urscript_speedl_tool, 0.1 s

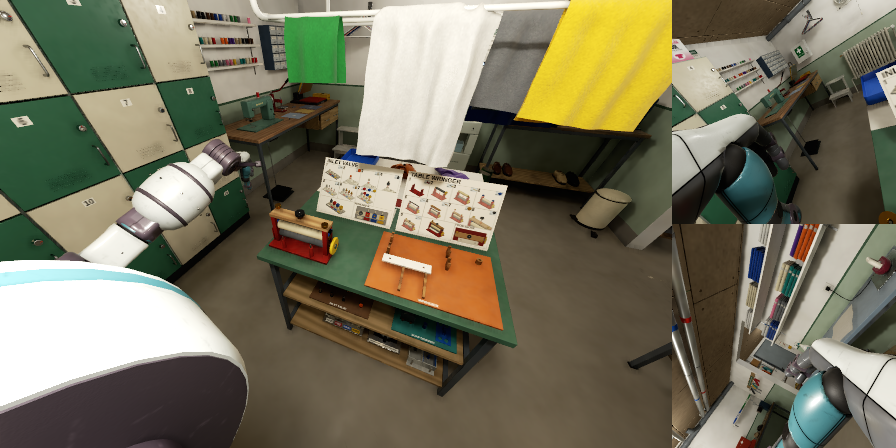R 647 338 -165, 24 -15 96, 97 -3 -25, 119, tips 21 -14 152, 30 130 154, 6 130 155. L -361 438 838, -7 94 34, 19 34 -92, 50, tips 22 -23 153, 30 -93 154, 6 -93 154. Base. Head 37 39. Camera 749, 0 63 78, 100 0 0

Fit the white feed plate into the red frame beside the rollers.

speedl(in_tool([0.000, 0.000, 0.000, 0.00, 0.00, 0.00]), a=5) # right
rq_move(0) # right
set_thumb([0.000, 0.000, 0.000]) # right
set_index([0.000, 0.000, 0.000]) # right
set_middle([0.000, 0.000, 0.000]) # right
speedl(in_tool([0.000, 0.000, 0.000, 0.00, 0.00, 0.00]), a=5) # left
rq_move(147) # left
set_thumb([0.000, 0.000, 0.000]) # left
set_index([0.000, 0.000, 0.000]) # left
set_middle([0.000, 0.000, 0.000]) # left
set_base([-0.084, 0.159, 0.31])
set_head([0.00, 0.00])
